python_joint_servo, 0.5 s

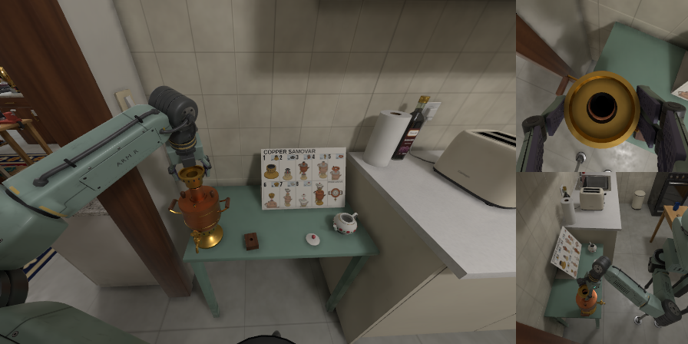R joints -89 107 65 108 -94 -93 126, 670 274 330, 35 22 -91, 53 -85 0, 80. Torso joints 600. Base. Camera 244 10 647, 82 9 -57, 11 -99 0
arm.servo_j([-1.554, 1.860, 1.143, 1.879, -1.636, -1.624, 2.192])
arm.gripper.move(0.080)
torso.move(0.600)
base.move(0.000, 0.000, 0.000)

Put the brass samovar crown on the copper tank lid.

arm.servo_j([-1.556, 1.849, 1.151, 1.890, -1.625, -1.619, 2.186])
arm.gripper.move(0.065)
